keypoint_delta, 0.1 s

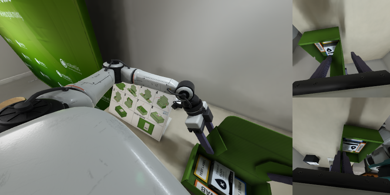R 430 414 70, -53 77 37, -57 0 -82, 7. L 275 414 181, 52 77 -37, 58 0 81, 76. Base. Head 48 42. Camera 1364, 0 67 74, 100 0 0

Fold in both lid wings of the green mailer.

R500500500497500497502500505 L499495501 B500500500
